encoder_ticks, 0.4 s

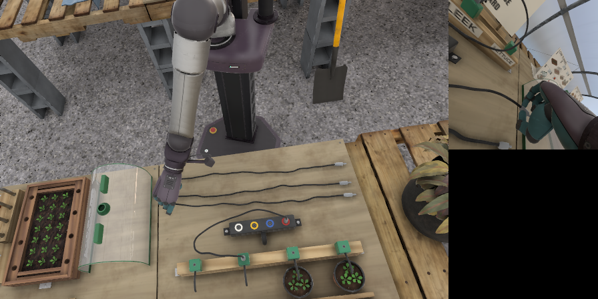R joints -15 58 -18 104 4 -29 -1, 629 -20 74, 22 -24 -94, 97 10 20, 1, tips 17 34 106, 19 56 108, 7 45 63, -10 42 56, -22 42 51. Torso joints 830. Base. Camera 845 322 958, -44 -22 -87, -26 96 -11
1876,2706,1845,3229,2090,1719,2032,1,17,34,106,19,56,108,7,45,63,-10,42,56,-22,42,51,830,0,0,2048

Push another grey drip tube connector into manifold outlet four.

1922,2643,1936,3282,2136,1650,2158,0,18,42,102,20,47,104,7,44,63,-10,42,56,-21,41,51,829,0,0,2048
